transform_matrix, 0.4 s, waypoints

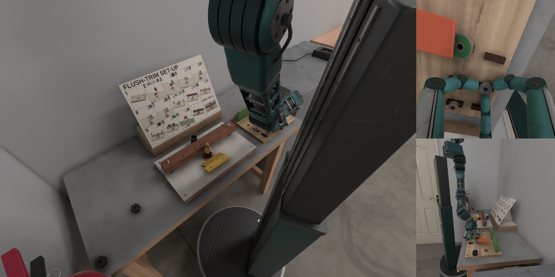R -12 -435 5, 0 0 -100, -70 71 0, 28, tips 0 -22 136, 19 11 136, -20 11 136. Base. Camera 17 343 709, 27 -63 -72, -94 -35 -5
matrix: -0.711 -0.703 0.000 -0.012 -0.703 0.711 -0.003 -0.435 0.002 -0.002 -1.000 0.005; gripper: 0.028; thumb: 0.000 -0.022 0.136; index: 0.019 0.011 0.136; middle: -0.020 0.011 0.136
base: 0.000 0.000 0.000

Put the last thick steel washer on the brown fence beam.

matrix: -0.711 -0.703 0.000 -0.012 -0.703 0.711 -0.003 -0.434 0.002 -0.002 -1.000 0.005; gripper: 0.017; thumb: 0.000 -0.016 0.136; index: 0.014 0.009 0.136; middle: -0.014 0.008 0.136
